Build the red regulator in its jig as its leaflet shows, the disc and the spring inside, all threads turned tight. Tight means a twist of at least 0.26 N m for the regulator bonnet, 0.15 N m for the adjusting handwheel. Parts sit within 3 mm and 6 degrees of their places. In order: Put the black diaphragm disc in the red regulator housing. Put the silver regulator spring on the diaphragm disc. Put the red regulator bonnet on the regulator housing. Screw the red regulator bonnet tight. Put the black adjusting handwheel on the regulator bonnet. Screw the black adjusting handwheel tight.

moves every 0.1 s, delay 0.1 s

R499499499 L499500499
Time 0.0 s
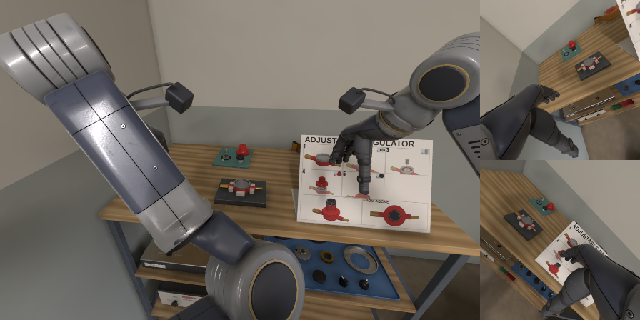C529 R558555342500600500495500600096t515488623i521606624m504606625r487607622l472604602e609557288 L460552331500600500505500400096t515512623i521394624m504394625r487393622l472396602e504557284 E497528

hold
Li501500500r500511501l500502501
Li502500500m501500500r500542494l502524507
Lm502500500r502564467l506554496
Li502500500r503552448l507562468
Lr502525453l504539454
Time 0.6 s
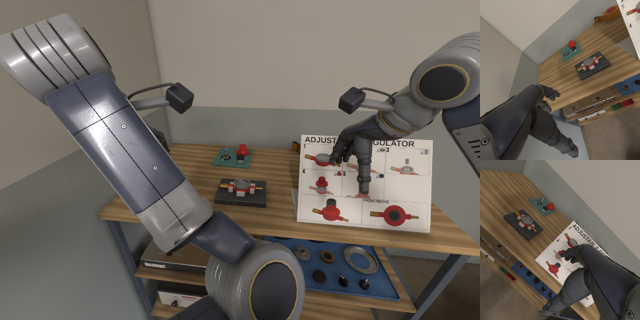C529 R558555342500600500495500600096t515488623i521606624m504606625r487607622l472604602e609557288 L460553331500600500505500400096t515512623i523394624m505394625r488449604l476436606e504557284 E497528

Ll502512462
hold
Lr500499497
Re496504505 Lr500500498l500500498
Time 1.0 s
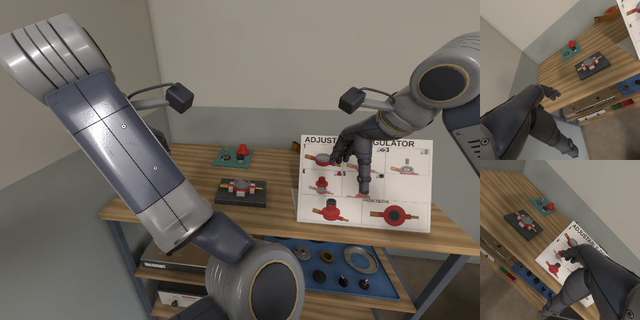C529 R558555342500600500495500600096t515488623i521606624m504606625r487607622l472604602e609557288 L460553331500600500505500400096t515512623i524395624m506394625r490460568l479461561e504557284 E497528

Re492511511 Lr500499499
Re488514515
hold
hold
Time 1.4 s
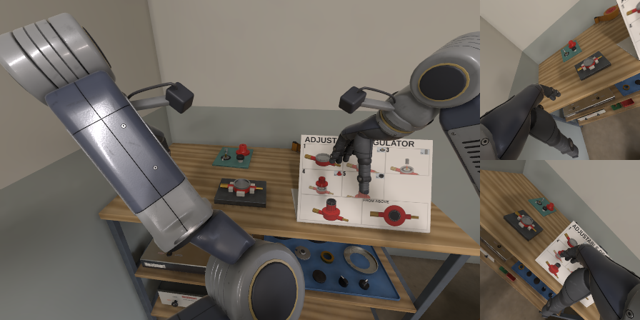C529 R558555342500600500495500600096t515488623i521606624m504606625r487607622l472604602e606562293 L460553331500600500505500400096t515512623i524395624m506394625r490460566l478461560e504557284 E497528

L499499498
hold
hold
hold
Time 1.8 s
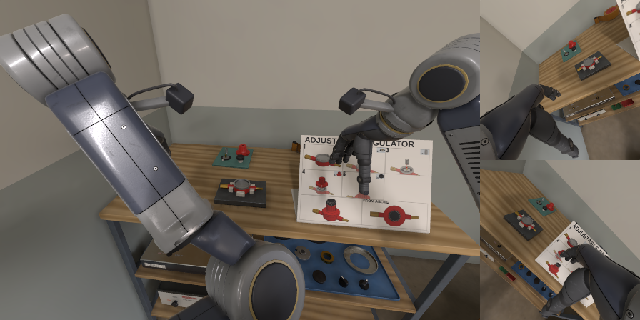C529 R558555342500600500495500600096t515488623i521606624m504606625r487607622l472604602e606562293 L460553331500600500505500400096t515512623i524395624m506394625r490460566l478461560e504557284 E497528

B501501497
B503504490
B507507480
B510510471
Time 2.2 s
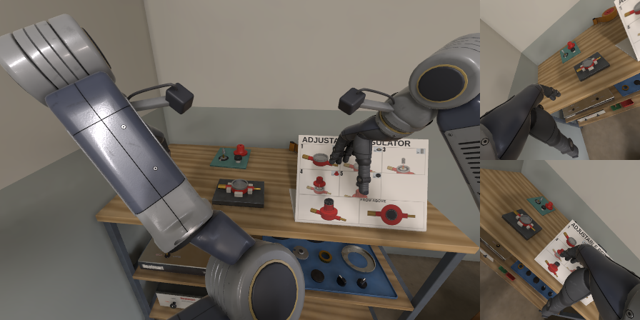C528 R558555342500600500495500600096t515488623i521606624m504606625r487607622l472604602e606562293 L460552331500600500505500400096t515512623i524395624m506394625r490460566l478461560e503557285 E497528

B513513463
B516516455
B519519447
B521521440
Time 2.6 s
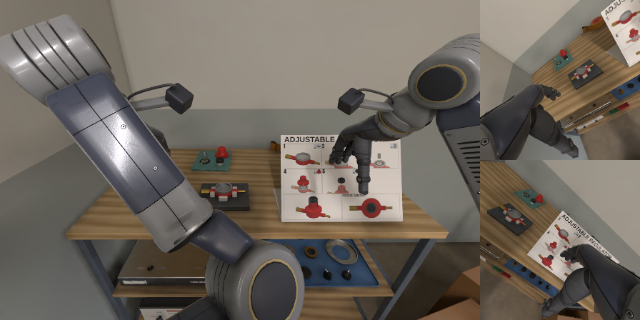C529 R558555342500600500495500600096t515488623i521606624m504606625r487607622l472604602e606562293 L460553331500600500505500400096t515512623i524395624m506394625r490460566l478461560e503557284 E497528

B524523435
B526524430
B527525426
B527526424
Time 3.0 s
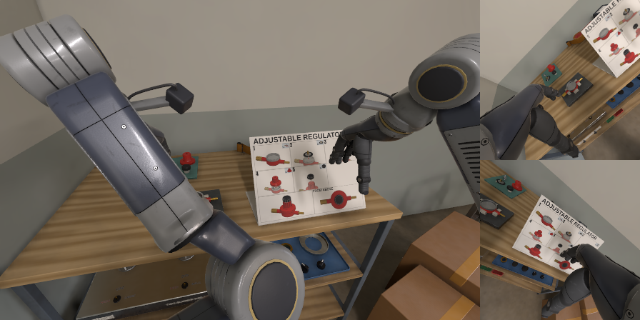C529 R558555342500600500495500600096t515488623i521606624m504606625r487607622l472604602e606562293 L460553331500600500505500400096t515512623i524395624m506394625r490460566l478461560e504557284 E497528

B528526422
B528526421
B528527422
B528526424
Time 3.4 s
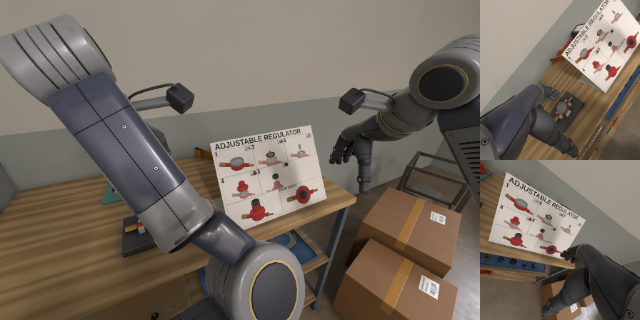C529 R558555342500600500495500600096t515488623i521606624m504606625r487607622l472604602e606562293 L460553331500600500505500400096t515512623i524395624m506394625r490460566l478461560e504557284 E497528

B527525427
B525524430
B523522435
B521520441
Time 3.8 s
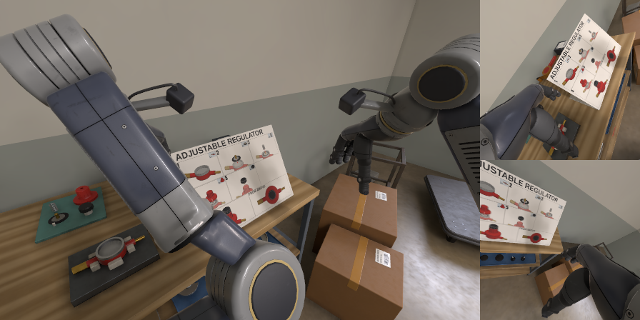C529 R558555342500600500495500600096t515488623i521606624m504606625r487607622l472604602e606562293 L460553331500600500505500400096t515512623i524395624m506394625r490460566l478461560e504557284 E497528

B518518448
B516516455
R499499498 B513513463
B510510472
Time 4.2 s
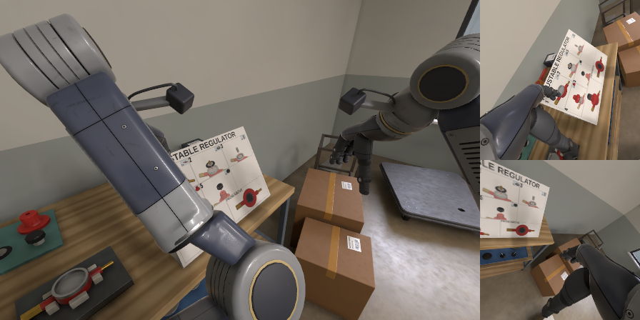C529 R558555341500600500495500600096t515488623i521606624m504606625r487607622l472604602e606562293 L460553331500600500505500400096t515512623i524395624m506394625r490460566l478461560e504557284 E497528

B506507481
B503504490
hold
hold
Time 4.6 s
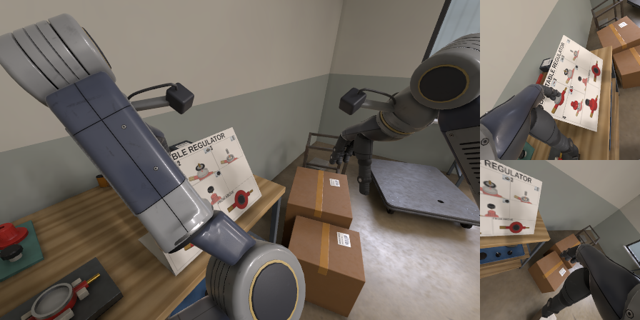C529 R558555341500600500495500600096t515488623i521606624m504606625r487607622l472604602e606562293 L460553331500600500505500400096t515512623i524395624m506394625r490460566l478461560e504557284 E497528

hold
hold
hold
hold
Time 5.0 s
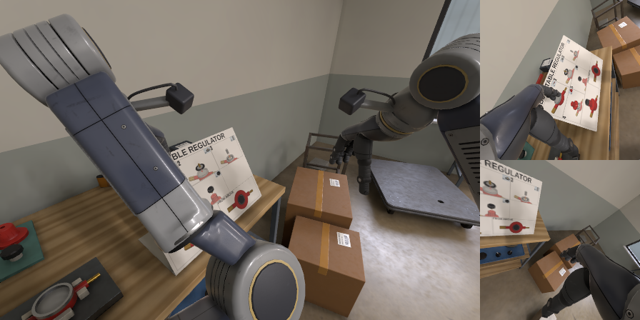C529 R558555342500600500495500600096t515488623i521606624m504606625r487607622l472604602e606562293 L460553331500600500505500400096t515512623i524395624m506394625r490460566l478461560e504557284 E497528

hold
hold
E507508
E527529
E549552
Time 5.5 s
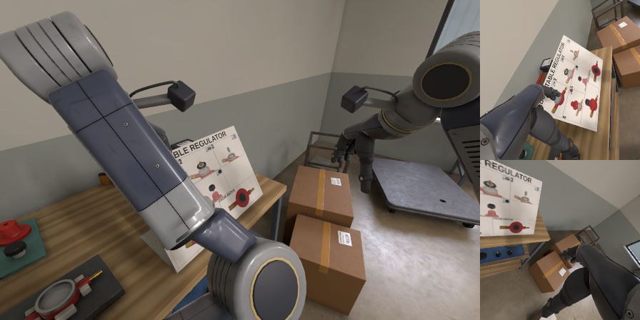C531 R562554340500600500498500600096t515488623i521606624m504606625r487607622l472604602e608561289 L464552333500600500502500400096t515512623i524395624m506394625r490460566l478461560e506556284 E499530

E559562
E548551
hold
hold
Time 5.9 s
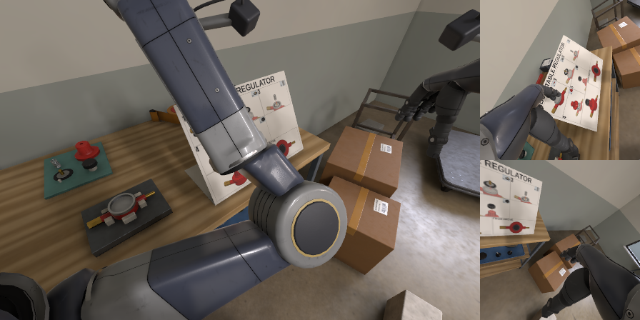C544 R585549326500600500519500598096t515488623i521606624m504606625r487607622l472604602e619556267 L487547340500600500481500402096t515512623i524395624m506394625r490460566l478461560e518551284 E511543

hold
hold
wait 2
L497500499t500499500i500501500m500501500
L490504498t500491501i500512501m500509500e501498498
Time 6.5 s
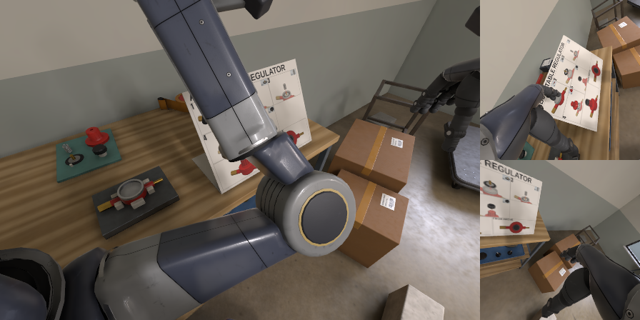C545 R586549325500600500521500598096t515488623i521606624m504606625r487607622l472604602e620556266 L488546341500600500479500402096t515512623i524395624m506394625r490460566l478461560e518551284 E512544

L481509496500499500500t500489501i500515501m500512500e500499500
L470514495t500485501i500513500m500512500e497498505
L459519495500498500500t500488500i500512500m500512500e494498511
L452520497t500488500i500512500m500512500e492496516
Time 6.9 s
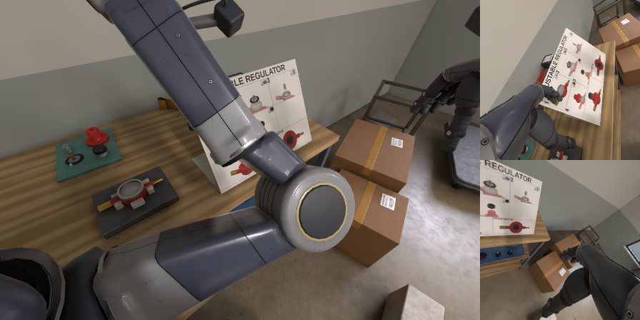C545 R586549325500600500521500598096t515488623i521606624m504606625r487607622l472604602e619556266 L476553339500600500481500402071t515497624i524412625m506408625r490460566l478461560e517550286 E512544

L450520498500498500500t500487500i500513500m500512500e487489519
L449519499500498500500t500487500i500512500m500512500e483489524
L449517501t500489500i500512500m500512500e480487526
L449516504500498501500t500491500i500505500m500512500e475486527
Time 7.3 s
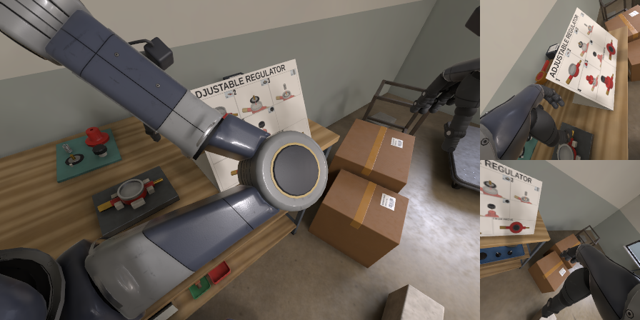C545 R586549325500600500521500598096t515488623i521606624m504606625r487607622l472604602e620556266 L454562339500600500483500401041t515482624i524428625m506423625r490460566l478461560e510544296 E512544

L449515505t500492500i500505500m500505500e472483526
L449515506501498500500t500497500m500505500e469482525
L449514507501498500500t500497500e465483524
L449514508500498501500t500498499i500502499m500503499r500500499l501500499e462490525
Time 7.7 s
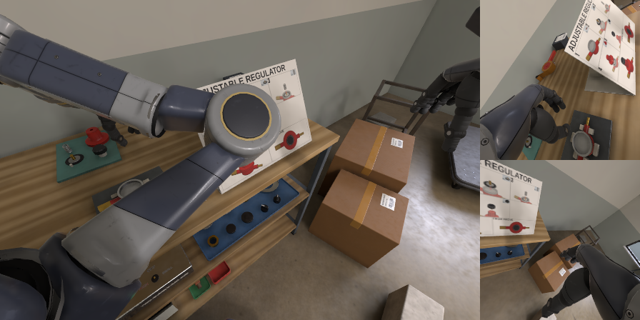C545 R586549325500600500521500598096t515488623i521606624m504606625r487607622l472604602e620556266 L431568342501600500486500401029t515476624i524432625m506431625r490460566l478461560e495536308 E512544

L449513510500498501500t500492498i499504499m500505498r500500498l501500498e459495525
L449512512500498500500t500498500i500501500m500501500r500501500l501500500e457499524
L450512512501498500500t500496500i500502500m500502500r500500499l500500499e456502521
L450513513501498501500t501493499i500503500m500503500r500500497l500500497
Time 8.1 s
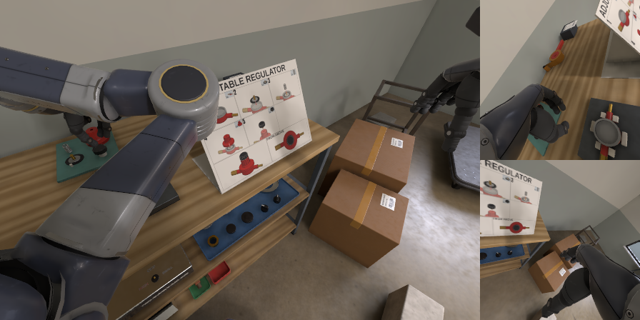C545 R586549325500600500521500598096t515488623i521606624m504606625r487607622l472604602e620556266 L409575347501600500489500401022t515471624i524434625m506434625r490460565l479461559e475535318 E512544

L450513514500498501500t500502501i500498501m500499501r500500501l500500501
L451513515500498500500
L452513517501498500500i500497500r500500502l500500502
L453513518501498501500t500503500
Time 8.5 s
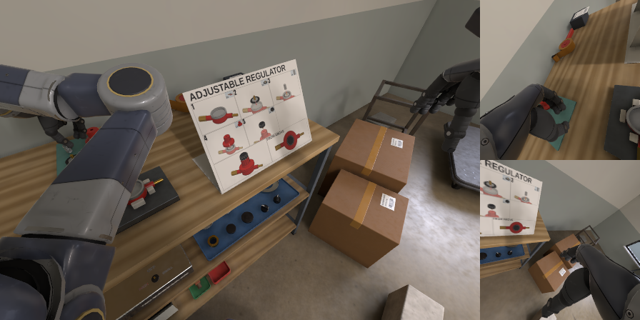C545 R586549325500600500521500598096t515488623i521606624m504606625r487607622l472604602e620556266 L387581355501600500491500400024t515472625i524433626m506433626r490460566l479461560e454539324 E512544

L454514519501498501500
L455515521501498500500e456511498
L457516523500498500500e456512495
L463516522500497501500e462513494
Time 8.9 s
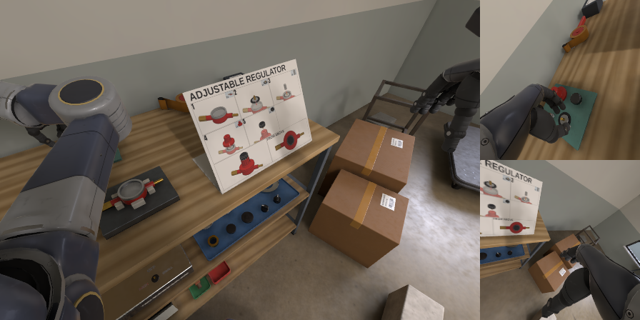C545 R586549325500600500521500598096t515488623i521606624m504606625r487607622l472604602e620556266 L366587364501600499494499400025t515474624i523433625m506433626r490460566l478461559e434544323 E512544

L472516519e471511493
L483515513501498500500e481511495
L492512507
L498506503
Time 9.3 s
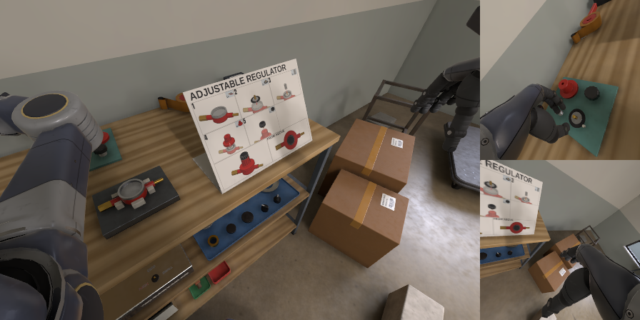C545 R586549325500600500521500598096t515488623i521606624m504606625r487607622l472604602e620556266 L357594370501600500497500400025t515474624i523433625m506433626r490460566l478461559e424549320 E512544

L501501500
hold
hold
hold
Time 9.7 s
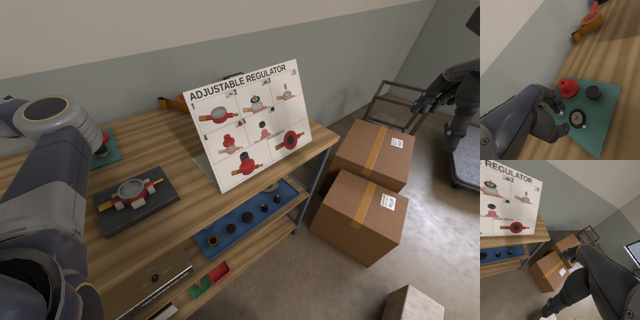C545 R586549325500600500521500598096t515488623i521606624m504606625r487607622l472604602e620556266 L357595371501600500497500400025t515474624i523433625m506433626r490460566l478461559e424549321 E512544

hold
hold
L501498498
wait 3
L501508502
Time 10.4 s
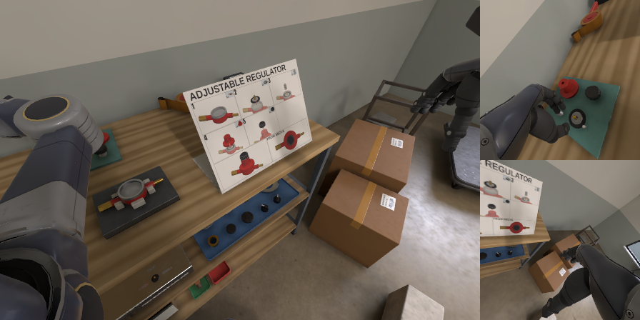C545 R586549325500600500521500598096t515488623i521606624m504606625r487607622l472604602e620556266 L357594370501600500497500400025t515474624i523433625m506433626r490460566l478461559e424549321 E512544

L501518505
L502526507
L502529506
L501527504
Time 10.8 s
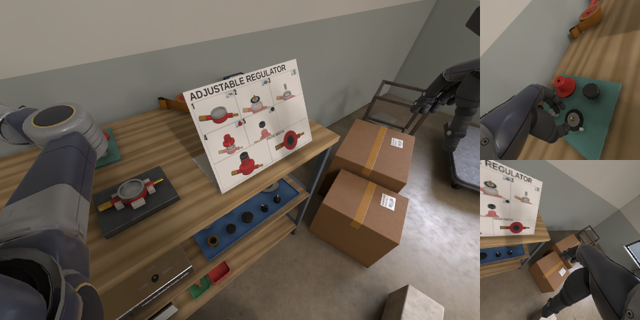C545 R586549325500600500521500598096t515488623i521606624m504606625r487607622l472604602e620556266 L358605373501600500497500400025t515474624i523433625m506433626r490460566l478461559e424555321 E512544

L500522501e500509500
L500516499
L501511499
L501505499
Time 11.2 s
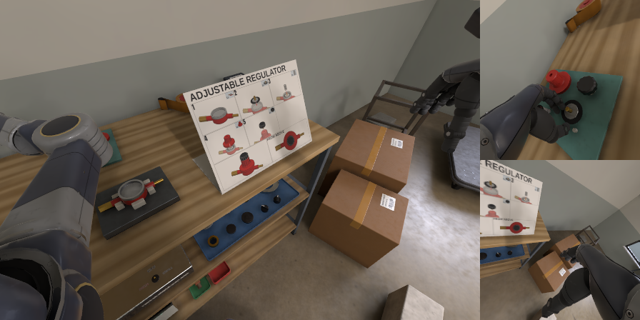C545 R586549325500600500521500598096t515488623i521606624m504606625r487607622l472604602e620556266 L358614374501600500497500400025t515474624i523433625m506433626r490460566l478461559e424559321 E512544

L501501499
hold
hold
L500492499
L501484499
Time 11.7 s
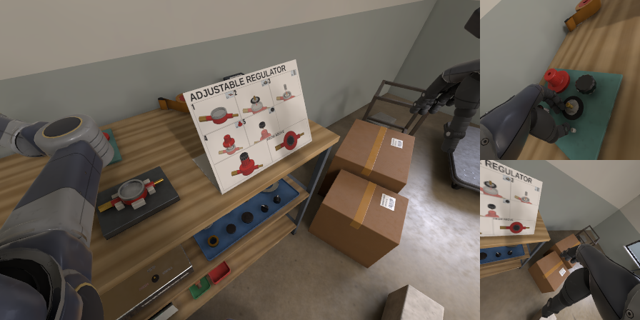C545 R586549325500600500521500598096t515488623i521606624m504606625r487607622l472604602e620556266 L358614374501600500497500400025t515474624i523433625m506433626r490460566l478461559e424558321 E512544

L508480502500496501500
L514482505500493500500
L516497506500492500500
L513513505500491500500
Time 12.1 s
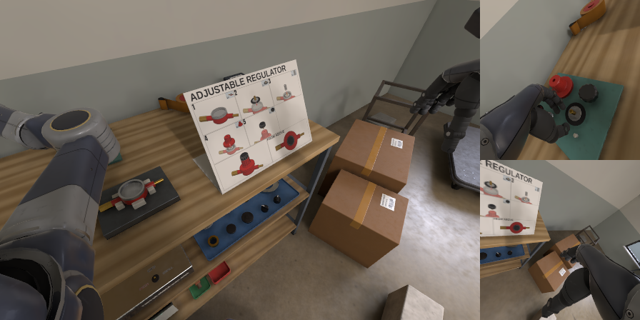C545 R586549325500600500521500598096t515488623i521606624m504606625r487607622l472604602e620556266 L361607376500600500504500400025t515474624i523433625m506433626r490460566l478461559e431556324 E512544

L508518503500491500500e518507504
L502514500500492500500
L500506499
hold
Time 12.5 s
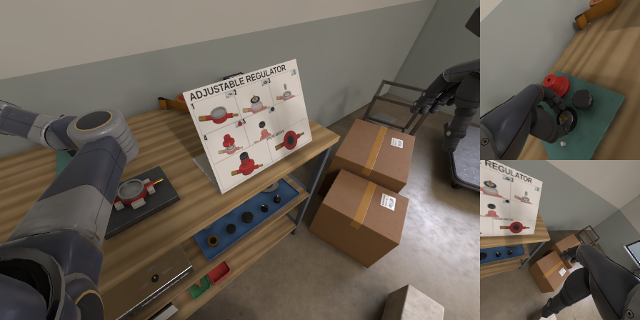C545 R586549325500600500521500598096t515488623i521606624m504606625r487607622l472604602e620556266 L364614377500600500517500401025t515474624i523433625m506433626r490460566l478461559e436558325 E512544

hold
Lt500496500i500503500m500505499
Lt500495500i500504500m500506499
Lt500495500
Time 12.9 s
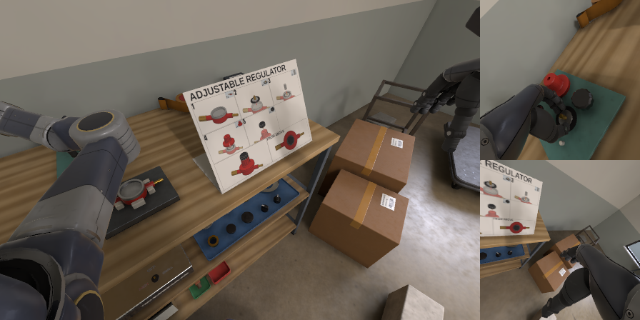C545 R586549325500600500521500598096t515488623i521606624m504606625r487607622l472604602e620556266 L364614377500600500516500401020t515471624i524435625m506437625r490460566l478461559e436559325 E512544

Lt500496500i500504500m500504500
Lt500496500i500504500m500504500
Lt500496500i500504500
Lt500496500i500504500m500504500
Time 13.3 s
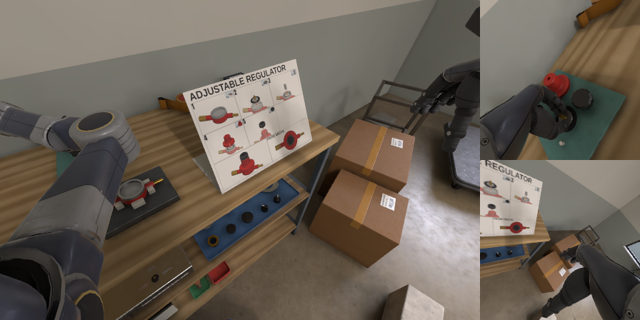C545 R586549325500600500521500598096t515488623i521606624m504606625r487607622l472604602e620556266 L364614377500600500516500401010t515466624i524440625m506442625r490460566l478461559e436559325 E512544

Lt500496500i500504500m500504500
Lt500496500i500504500m500504500
Lt500496500i500504500m501500500
Lt500501500i500505500
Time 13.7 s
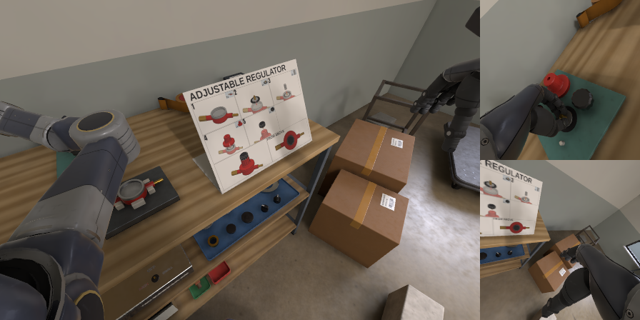C545 R586549325500600500521500598096t515488623i521606624m504606625r487607622l472604602e620556266 L364614377500600500516500401004t516463625i524445625m506444626r490460566l478461559e436559325 E512544

Li500505500m500499500
L501500499t500496499i500500499m500502499
Lt500491498i499500499m499504499r500499498l501500498
Lt500492498r500500497
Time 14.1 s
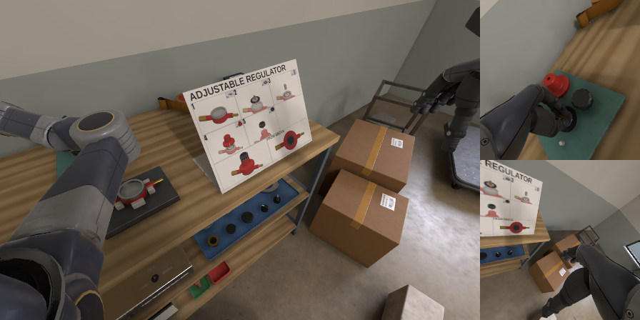C545 R586549325500600500521500598096t515488623i521606624m504606625r487607622l472604602e620556266 L364614377500600500516500401002t516462625i524447625m506443625r490460565l478461559e437559325 E512544

L500499499t500495499i499501500l501500497
L500498499i500502499r500500497
L500493499i500503499l500500498
L501486498r500499498l500499498
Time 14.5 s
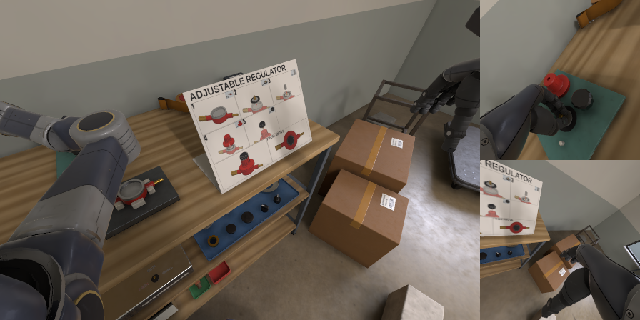C545 R586549325500600500521500598096t515488623i521606624m504606625r487607622l472604602e620556266 L364613377500600500516500401001t516462625i523447625m506444626r490460562l479461556e437558325 E512544

L506477495
L513472490t499495498i499501500m500504498r500499498
L524473482l500500499e530484502
L535477476t499494498i499502500m500505498e540485502
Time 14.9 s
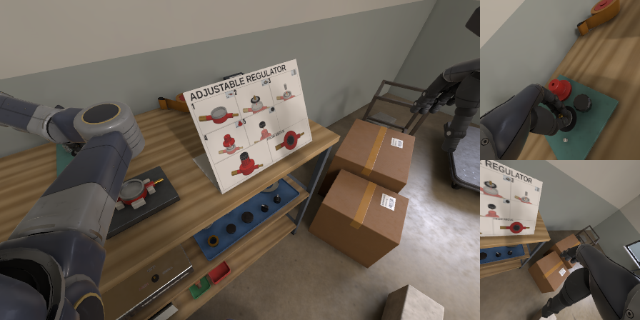C545 R586549325500600500521500598096t515488623i521606624m504606625r487607622l472604602e620555266 L370602373500600500517500401001t515462624i523447625m506444626r490459560l479460554e444552326 E512544

L541484473500500500500t500493498i500502499r500499499l500499499e545490500
L543489471i500503499r500499498l500499499e546492497
L544494469i500502499l500499499e547493493
L543497469m500505497e546494490
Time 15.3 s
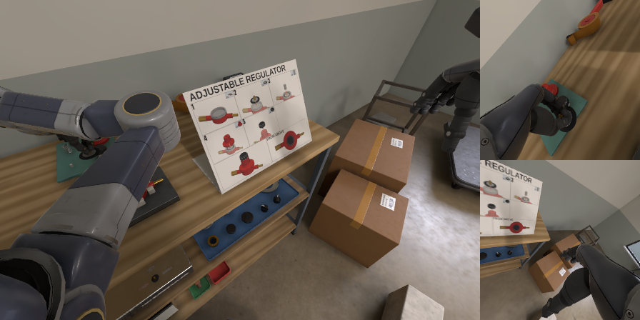C545 R586549325500600500521500598096t515488623i521606624m504606625r487607622l472604602e620556266 L389597361500600501517501401000t515461624i523448625m506444626r490458558l478459553e465548325 E512544

L543499470t499493498
L543501470
L539503472e540501484
L534505476e534501484
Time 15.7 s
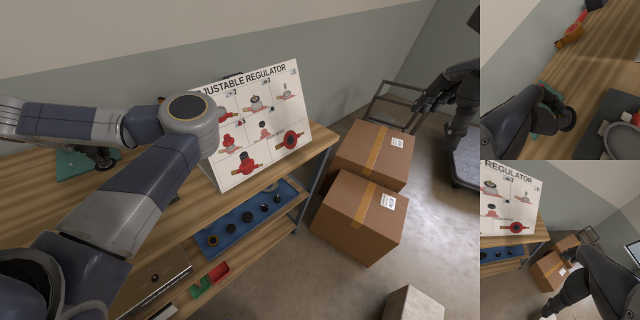C545 R586549325500600500521500598096t515488623i521606624m504606625r487607622l472604602e620555266 L408597348500600501517501401000t515461624i523448625m506444625r490458558l478459553e484547318 E512544

L526506481e527502486
L518506487
L509504493
hold
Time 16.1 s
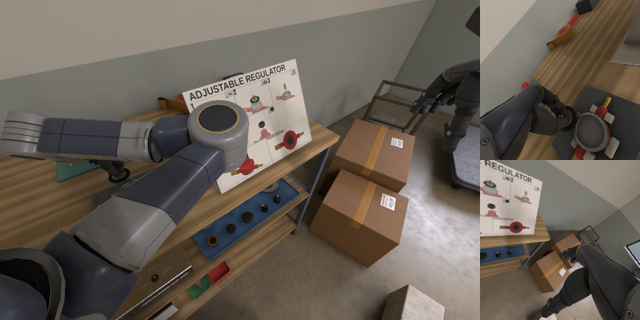C545 R586549325500600500521500598096t515488623i521606624m504606625r487607622l472604602e620556266 L416599342500600500517500401000t515461624i523448625m506444625r490458558l478459553e492549314 E512544

hold
hold
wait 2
L499500499
hold
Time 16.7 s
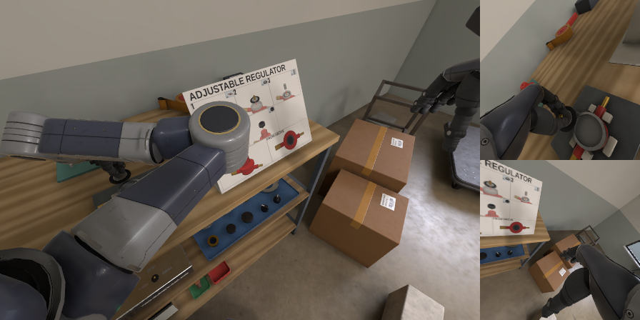C545 R586549325500600500521500598096t515488623i521606624m504606625r487607622l472604602e620556266 L416600342500600500517500401000t515461624i523448625m506444625r490458558l478459553e492549314 E512544

hold
L505500493
L512501488
L514501487
L514501487
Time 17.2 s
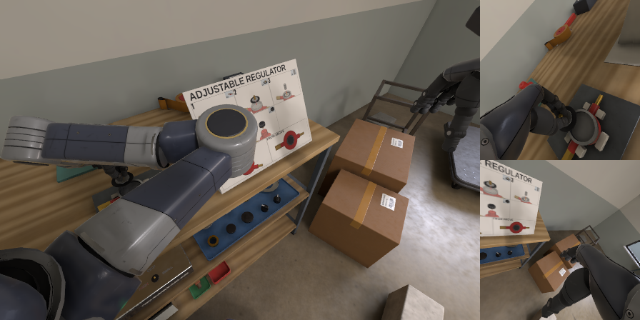C545 R586549325500600500521500598096t515488623i521606624m504606625r487607622l472604602e620556266 L420600339500600500517500401000t515461624i523448625m506444625r490458558l478459553e496549311 E512544

L512502488
L509503490
L505506494
L502508497e502502498
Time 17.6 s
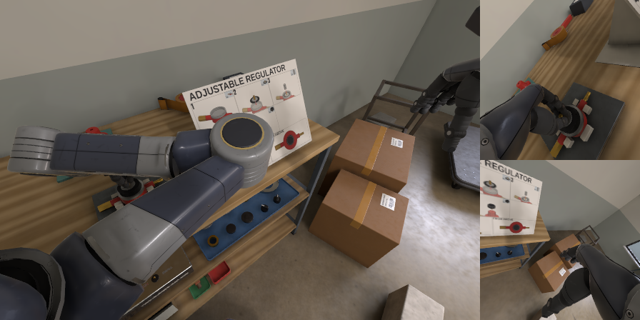C545 R586549325500600500521500598096t515488623i521606624m504606625r487607622l472604602e620556266 L425602335500600500517500401000t515461624i523448625m506444625r490458558l478459553e501551307 E512544

L500508498e502501499
L499506499
L499503499
L499501500i500501500m500506498l501500499
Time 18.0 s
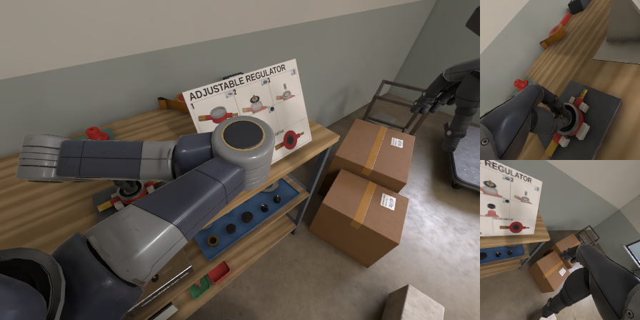C545 R586549325500600500521500598096t515488623i521606624m504606625r487607622l472604602e620556266 L425604334500600500517500401000t515461624i523448625m506444625r490458558l478459553e501551307 E512544

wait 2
Lt499495499m500505498
Lt500498499i499500500m500502499
Lt500501500i500499500m500499500
Lt500502500i500497500m500498500
Lt500503500i500496500m500496500
